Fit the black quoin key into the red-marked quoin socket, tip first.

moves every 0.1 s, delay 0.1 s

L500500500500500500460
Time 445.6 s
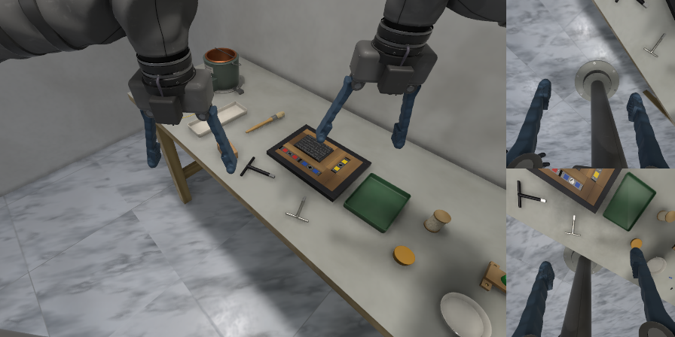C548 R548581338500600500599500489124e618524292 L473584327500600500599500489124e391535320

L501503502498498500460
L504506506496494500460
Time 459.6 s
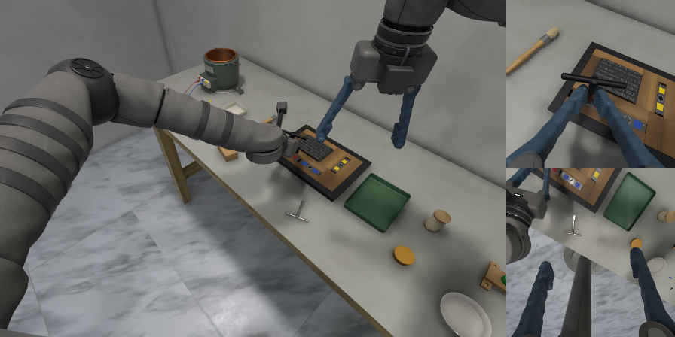C548 R548581338500600500599500489124e618524292 L530637397538563567587500451010e435554336

hold
L500502500
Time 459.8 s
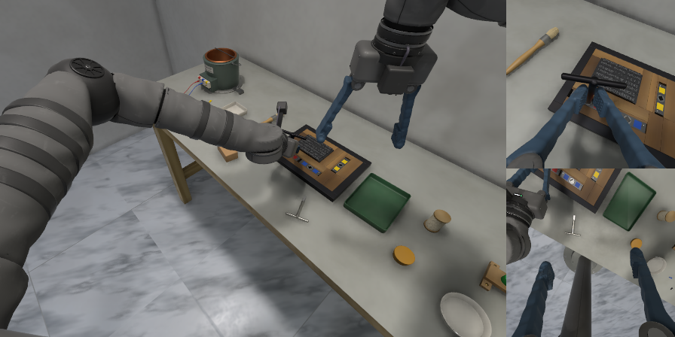C548 R548581338500600500599500489124e618524292 L530637397538564567587500450010e435553336

L499502498
L496500492498500501500
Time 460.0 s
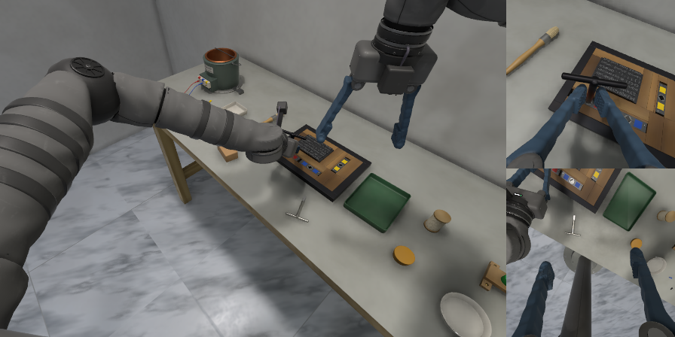C548 R548581338500600500599500489124e618524292 L530637397538564567587500451024e435553336

L491496483497500502500
L484488472495500503500
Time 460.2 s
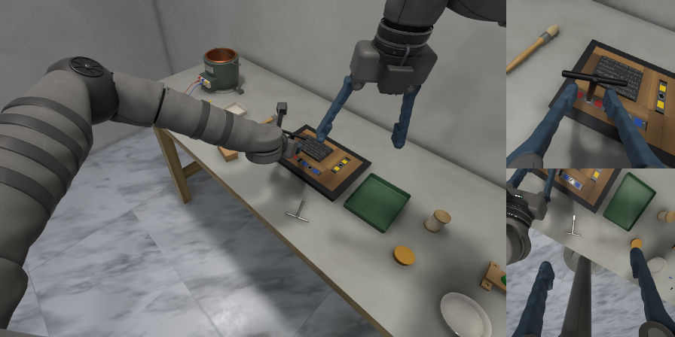C548 R548581338500600500599500489124e618524292 L529637395537566566587500451042e434552336

L480478464494500504500
L479465462494500503500
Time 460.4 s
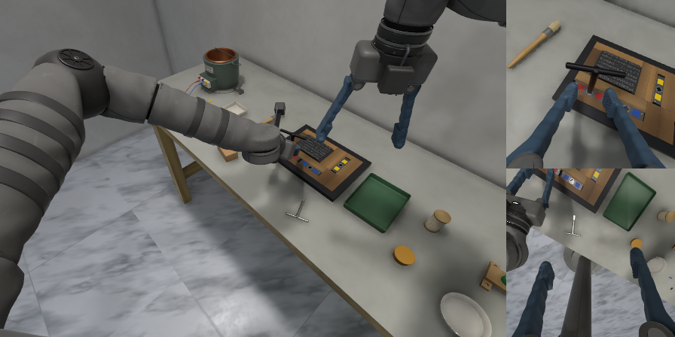C548 R548581338500600500599500489124e618524292 L527635391536567564587500451042e433550336

L481457467495500503500
L487466478
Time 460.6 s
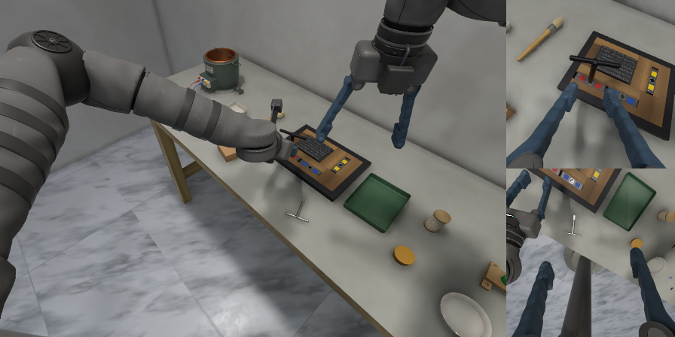C548 R548581338500600500599500489124e618524292 L523629385535570562587500450042e429544335

L494480488
hold
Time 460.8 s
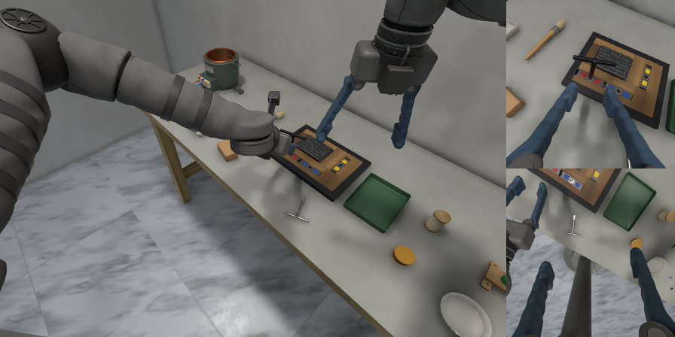C548 R548581338500600500599500489124e618524292 L521623381534571561587501450042e425536334

hold
hold
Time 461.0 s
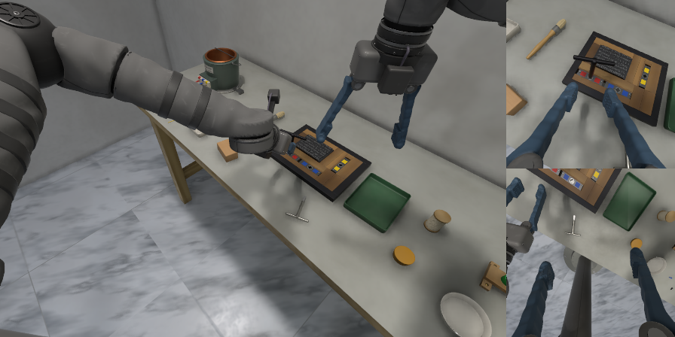C548 R548581338500600500599500489124e618524292 L521622380534572561587501450042e425536333

L500500500
hold
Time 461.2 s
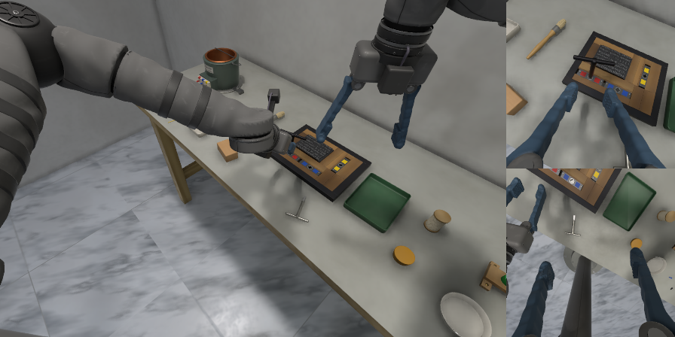C548 R548581338500600500599500489124e618524292 L521622380534572561587501450042e425535333

hold
hold
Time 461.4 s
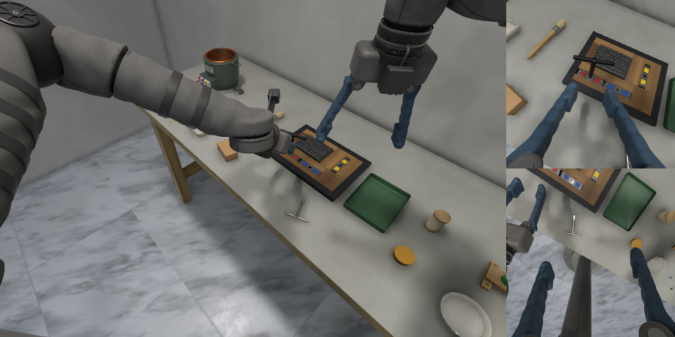C548 R548581338500600500599500489124e618524292 L521622380534572561587501450042e425535333

hold
hold
